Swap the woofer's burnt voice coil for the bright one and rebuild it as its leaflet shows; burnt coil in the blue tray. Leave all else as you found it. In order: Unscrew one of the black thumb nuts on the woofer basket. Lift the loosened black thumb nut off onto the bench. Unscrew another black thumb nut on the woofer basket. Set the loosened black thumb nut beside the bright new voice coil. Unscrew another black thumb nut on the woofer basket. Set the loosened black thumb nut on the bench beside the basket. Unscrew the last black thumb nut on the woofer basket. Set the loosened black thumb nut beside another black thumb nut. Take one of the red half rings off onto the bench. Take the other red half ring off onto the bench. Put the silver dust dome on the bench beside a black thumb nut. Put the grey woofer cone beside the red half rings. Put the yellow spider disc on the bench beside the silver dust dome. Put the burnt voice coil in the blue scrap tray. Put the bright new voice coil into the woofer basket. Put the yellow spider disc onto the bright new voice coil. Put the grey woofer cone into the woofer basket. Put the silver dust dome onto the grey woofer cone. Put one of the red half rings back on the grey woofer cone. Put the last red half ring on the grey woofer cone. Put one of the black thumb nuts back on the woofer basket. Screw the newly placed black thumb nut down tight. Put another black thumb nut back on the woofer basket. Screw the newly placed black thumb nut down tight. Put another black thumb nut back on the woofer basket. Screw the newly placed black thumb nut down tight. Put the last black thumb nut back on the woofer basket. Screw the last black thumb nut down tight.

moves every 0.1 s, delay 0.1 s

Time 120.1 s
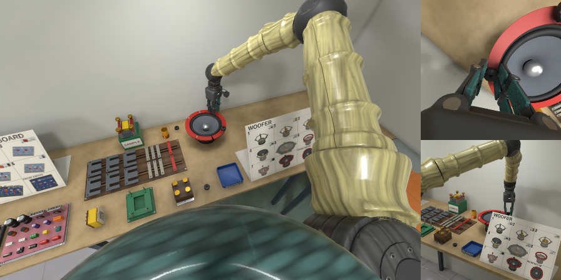C552 R502677442500600500445499416025e567542376 E481552

R500500500500446500500
R500500500500447500500e514513500
R500500499500451500500
R500500499500456500500e510511500
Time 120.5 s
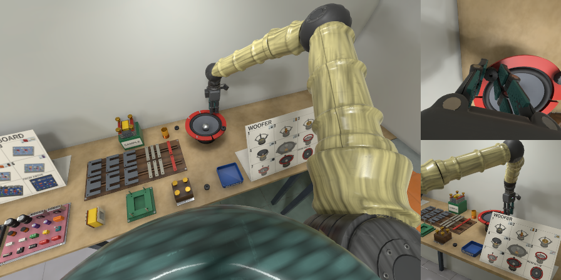C552 R502677442500600499523500403025e573548376 E481552

R500500499500469500500
R500500499500487500500
hold
hold
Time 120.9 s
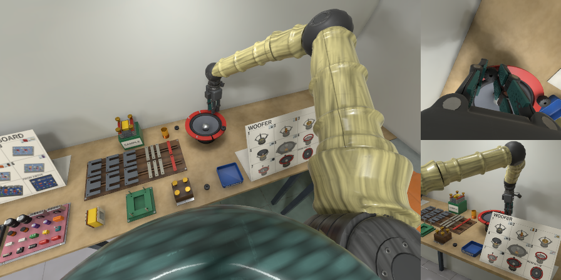C552 R502676442500600500557500418025e576551376 E481552

R500500499500520500512
R500500499500541500500e493492500
R500500499500550500500
R499499500500551500500
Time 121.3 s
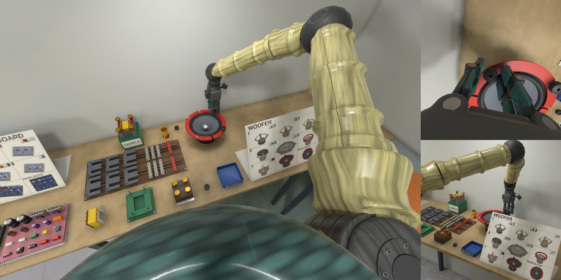C552 R502677442500600499520499402037e575549376 E481552

R498499500500552500500e485487500
R499499500500554500500e486488500
R499499499500555500500
R500500499500555500500e482486499
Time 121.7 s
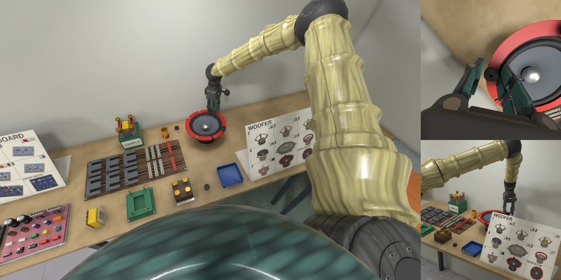C552 R502677442499600500435499424037e566542376 E481552

R499499499500554500500e482487499
R499499500500554500500
R499499500500554500500e477486498
R499499500500555500500
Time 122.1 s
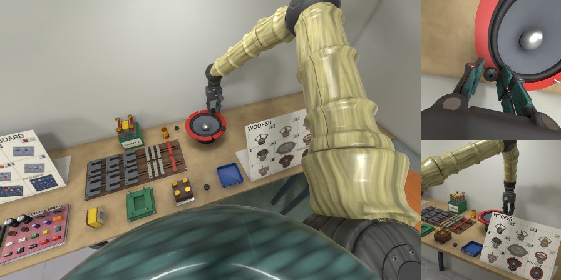C552 R502677442499600500401499487037e560537375 E481552

R500499499500555500500e476487497
R500499500500554500500
R499499500500554500500
R499500500500554500500e472490496
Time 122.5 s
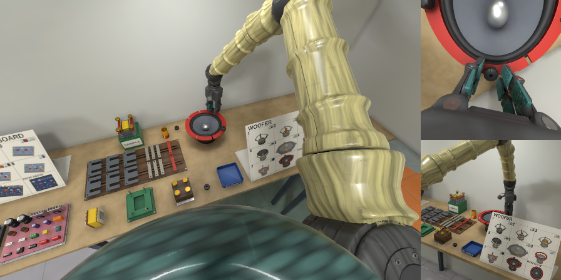C552 R502677442499600500424499565037e549531374 E481552

R499500499500554500500
R500499499500554500500
R500499500500549500500e474494495
R499499500500539500482
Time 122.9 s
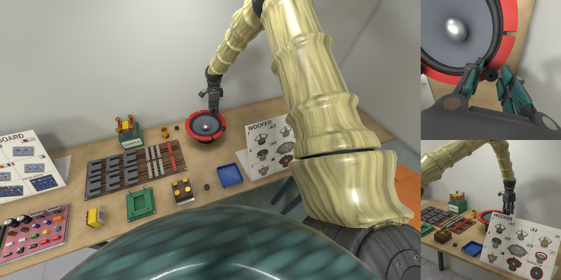C552 R502677442500600500496500600037e536527372 E481552

R500500499500507500500
R500500499500472500500
R500500500500453500500e527506505
R500500500500447499500
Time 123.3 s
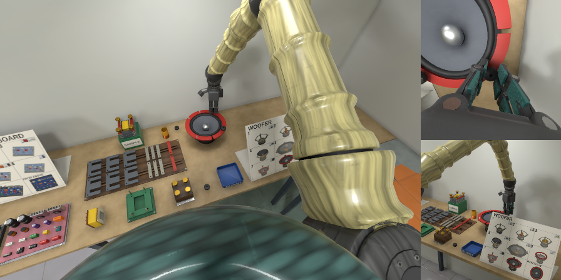C552 R502677442500600500490500600024e534527371 E481552

R500500500500445499494e532511506
R500500500500444500500
R500500500499445501500
R500500500499445500500
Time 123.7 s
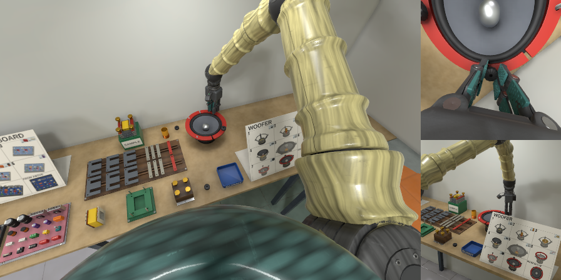C552 R502677442500600500420500559023e547530374 E481552

R500500500500445500500e528515504
R500500500500446500500
R500500500500446500500e524516503
R500500500500446500500
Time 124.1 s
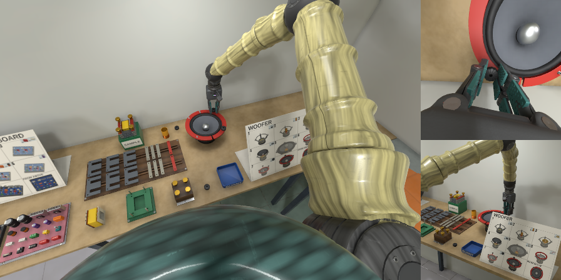C552 R502677442500600500402500480023e559536375 E481552

R500500500500446500500e521516502
R500500500500445499500
R500501499500446500500e517515501
R500501499500448500500
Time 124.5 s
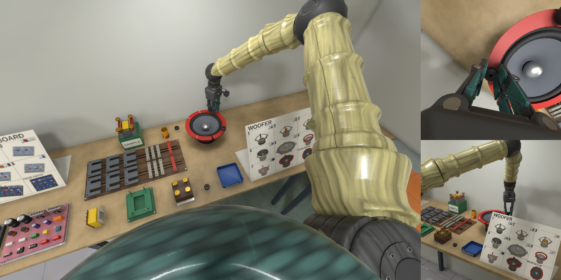C552 R502677442500600500449500414023e568543376 E481552

R500500499500448500500e515513500
R500500500500448499500
R500500500500452500500e511511500
R500500499500457500500
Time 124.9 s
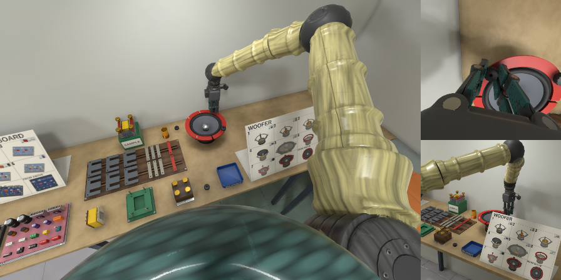C552 R502677442500600500525500403023e574548376 E481552

R500499499500471500500
R500497500500488500500
hold
R500498499
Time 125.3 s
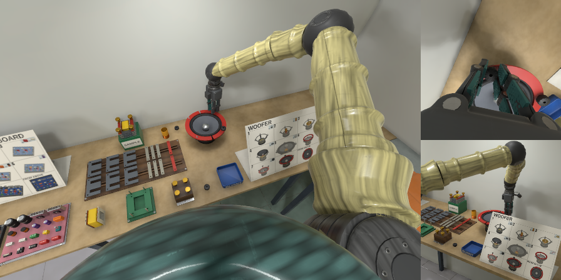C552 R502676442500600500557500418023e576550376 E481552

hold
hold
R500490500e504496498
R501480501500501499500e505491497
R505474504500503500500e507488496
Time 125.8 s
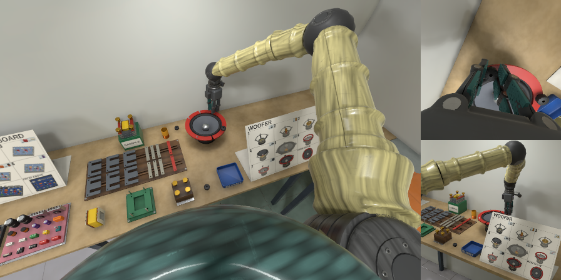C552 R502674442500600500557500418023e577549375 E481552

R507475506500505500500e508487495
R506484506500512500500e504491497
R505492505500519500500e500494499
R505498504500522500500e498496500
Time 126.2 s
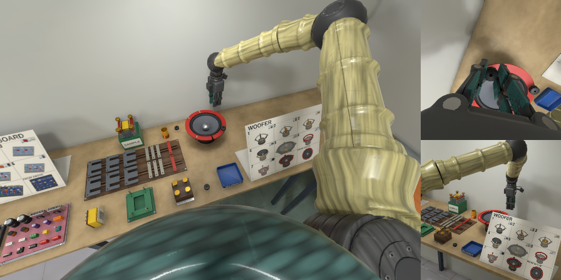C552 R504665444500600500548500412023e580544374 E481552

R504498505500524500500e497497500
R505498505500526500500
R507499506500527500500
R508500508500531500500
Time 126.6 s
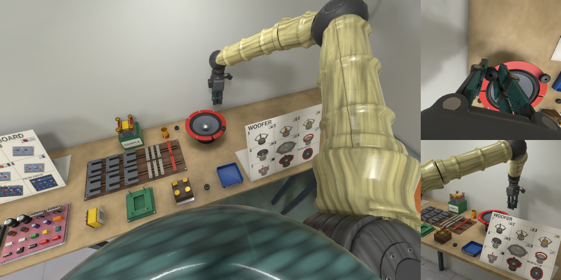C552 R507664447500600500513500401023e579543374 E481552

R509502509500534500500e495498501
R510504510500535499500e496501501
R511507509500536500500
R511508509501536500500
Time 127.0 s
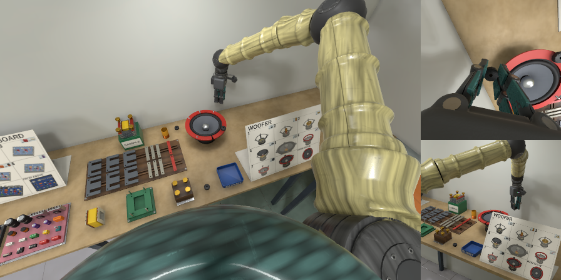C552 R511665451500600499464499407023e577542374 E481552

R509508508501536500500
R507510507500536500500
R507513507500534500500e491507504
R508523508500525500500
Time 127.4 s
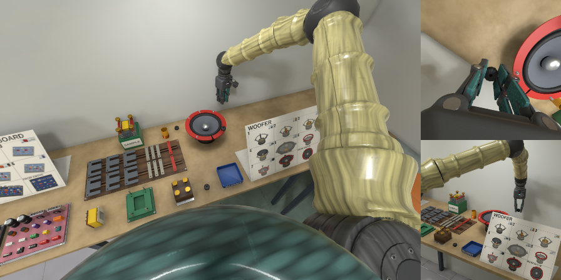C552 R516670455500600500416500446023e572543375 E481552

R509534508501515500500
R506544505
R502548503
R501547501500500500500e492537506
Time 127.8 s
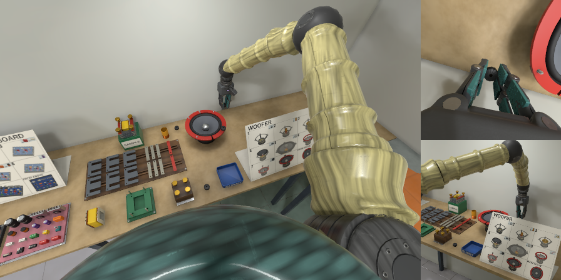C552 R519686458500600500407500463023e567555378 E481552

R500543499e493534504
R500531499e495525503
R499518500
R499508500
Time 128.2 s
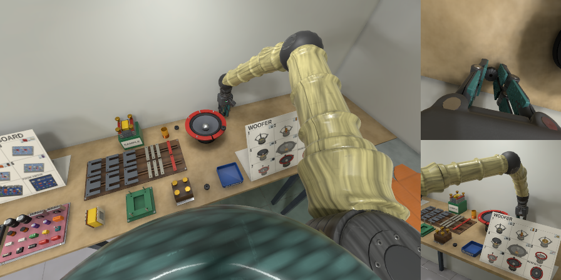C552 R519702458500600499407499464023e565565379 E481552

R499504498
R500500500
hold
hold
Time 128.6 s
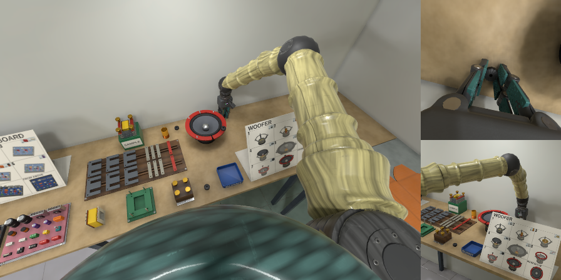C552 R519705458500600500407500464023e565568380 E481552

R500500499500500500517
hold
hold
hold
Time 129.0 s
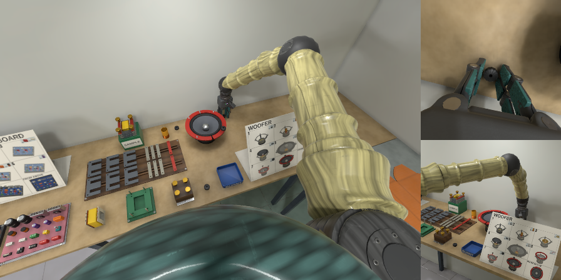C552 R519705458499600500407499464040e565568380 E481552

R500498500
R500489500
R499477500
R499463499
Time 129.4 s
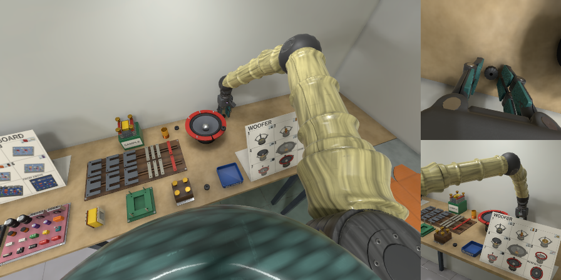C552 R519700458499600500407499464040e566564379 E481552

R500453498
R499447497e512462493
R499448494500501500500e514462491
R499456486500505500500e512463491
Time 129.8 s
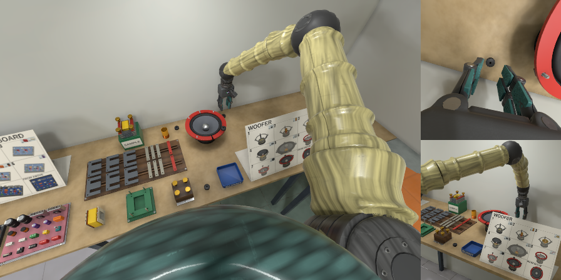C552 R519681457499600500407500464040e569551377 E481552

R498467478499512500500e508464490
R497479475499523500500e501468491
R497487476499533500500e494471492
R497493474499538500500e489472493
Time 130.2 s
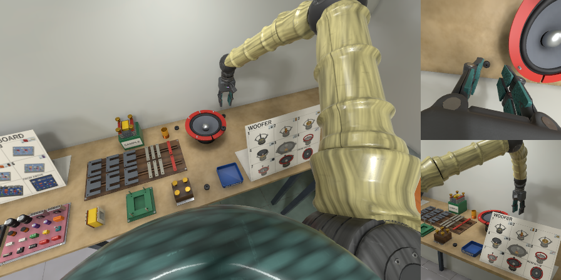C552 R518669448499600500401499489040e573535373 E481552

R497496472499539500500e486472492
R497499468500538500500e482472492
R497501466500538500500e479472491
R496501465499538500500e475473491
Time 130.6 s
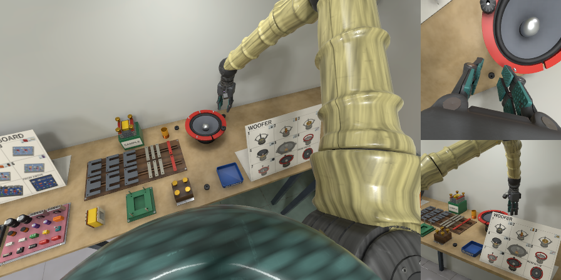C552 R517668435499600501411499546040e567522369 E481552

R497502465499538500500e471475491
R497502465499539500500e468476490
R497502465499538500500e467479490
R497501466499536500500e468481489
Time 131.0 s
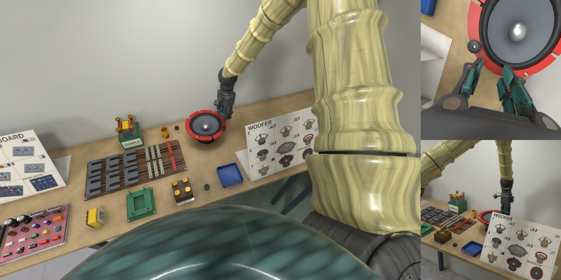C552 R517669420499600500452499588040e554511365 E481552

R497502469500533500500e470484490
R498502476500525500500e477489493
R499501484499516500500e486494495
R500500493499508500500e494498498
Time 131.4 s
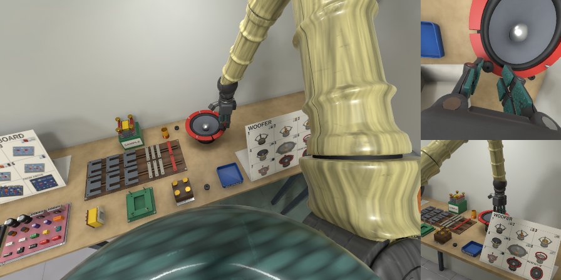C552 R516669408500600501494499600040e541504361 E481552

Re498500500
hold
R499500499
hold
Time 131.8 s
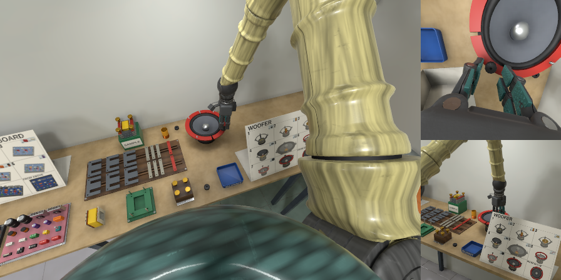C552 R516669407500600500499500600040e539503360 E481552

hold
R499506500
R499512500
R499515500
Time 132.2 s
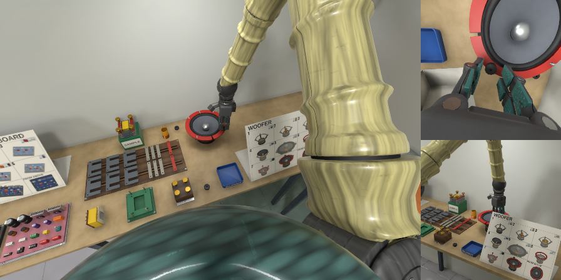C552 R516672407500600500499500600040e539505361 E481552

R500515500
R500512500e498510505
R500508499e499507503
R500504499e499503502
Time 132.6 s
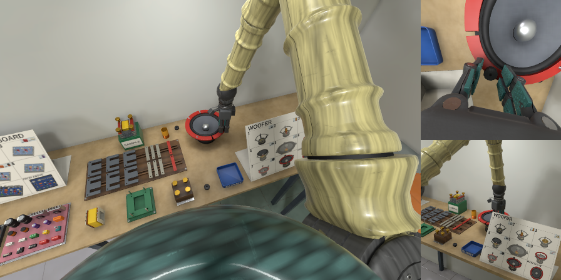C552 R516677407500600500499500600040e538508363 E481552

Re500501501
hold
R500500499500501500475
hold
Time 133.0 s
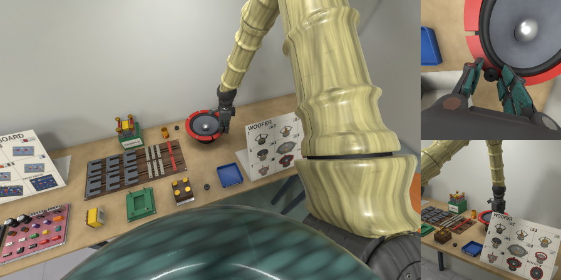C552 R516678407500600500499500600040e537510364 E481552

hold
hold
R499499500500497499500
R499499500500480499500
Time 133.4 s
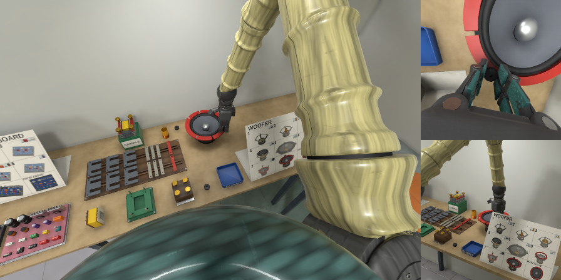C552 R516678407500600500498500600025e537509364 E481552

R499499500500461500500e524503504
R500499500500451500500
R500499500500447500500e537507505
R500499500500446500500
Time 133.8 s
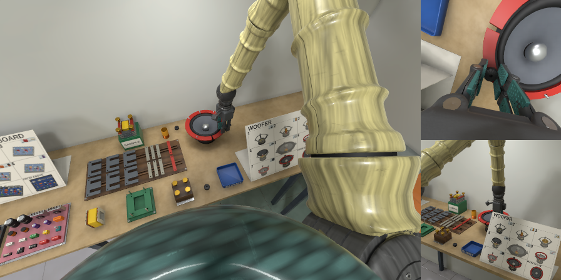C552 R516678407501600500443500582025e544511365 E481552

R499499500499445500500
R499499500499446500500e541514504
R499499500499446500500
R500499500499446500500
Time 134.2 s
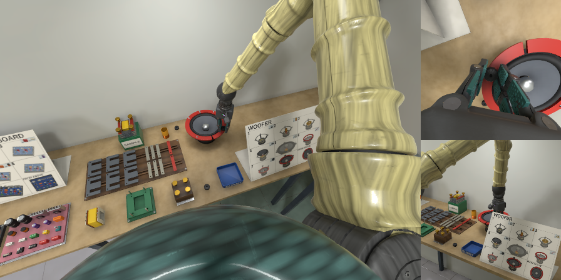C552 R516678407500600500401500512024e560515367 E481552

R500499500500446500500e537518502
R500500500500445500500
R500500499499446500500
R500500499499447500500e526518501
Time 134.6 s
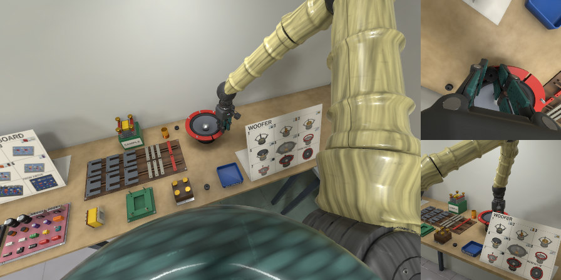C552 R516677407500600500425500434024e575522368 E481552

R500500499500448500500
R500500499500448500500e522516500
R500500499500448500500
R500500499500448500500e517513499
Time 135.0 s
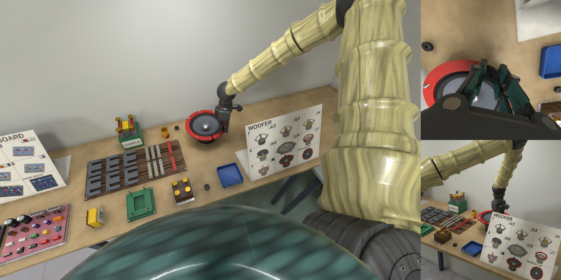C552 R516678407500600500495500400024e585529368 E481552

R500500499500448500500
R500500499500452500500e512511499
R500500499500458499513
R500500499500485499500e503504500
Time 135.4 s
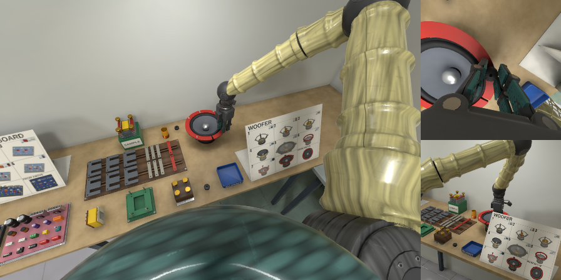C552 R516677407500600500570500428026e592535368 E481552

R500500499500521500500
R499499500500543501500
R498499500500551500500e488489501
R499499500500552500500
